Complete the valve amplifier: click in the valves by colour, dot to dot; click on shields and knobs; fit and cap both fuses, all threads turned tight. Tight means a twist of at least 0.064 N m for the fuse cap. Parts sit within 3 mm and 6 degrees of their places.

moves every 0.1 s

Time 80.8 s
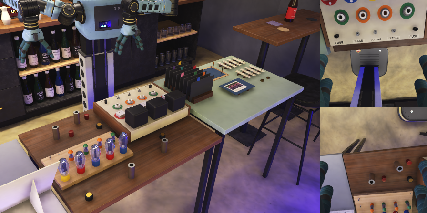C532 R366651580500600500582500557111t519434631i519566631m481566631r481434631e322601643 L469653624500600500418500443112t519566631i519434631m481434631r481566631e520611681

R500499502 L500499502
L508501502500498500500
L519502503500495500500
L535505505500491500500
L548506508500488500500
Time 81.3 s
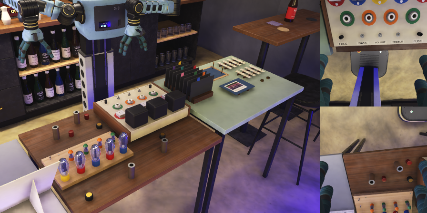C532 R366651580500600500582500557111t519434631i519566631m481566631r481434631e322601643 L474654625500600500421500439112t519566631i519434631m481434631r481566631e523611683

L557508512500485500500
L560508515500484500500
L560508518500483500500
L558508521500484500500
L556509523500484499500
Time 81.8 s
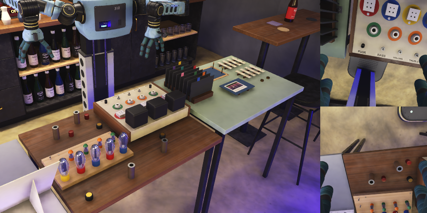C532 R366650580500600500582500557111t519434631i519566631m481566631r481434631e322601643 L501658633499600500439499421112t519566631i519434631m481434631r481566631e536615698

L555509526500484499500
L553507528501483499500
L551505531501483500500
L549503533501483500500
L547501535500484500500
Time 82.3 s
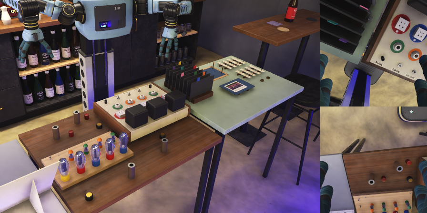C532 R366650580500600500582500557111t519434631i519566631m481566631r481434631e322601643 L523660646499600500460500408112t519566631i519434631m481434631r481566631e545618716

L545500537500484499500
L543500539500484499500
L540500540501484500500
L538500542501484500500e502500544
L535499543501483500500
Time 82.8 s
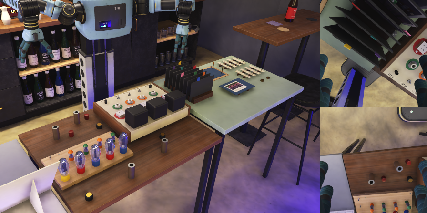C532 R366650580500600500582500557111t519434631i519566631m481566631r481434631e322601643 L540660663500600500483500402112t519566631i519434631m481434631r481566631e547620736

L532499545500483500500
L530499546500483500500
L527500547500484500500
L525500547501484499500
L522500548501484499500
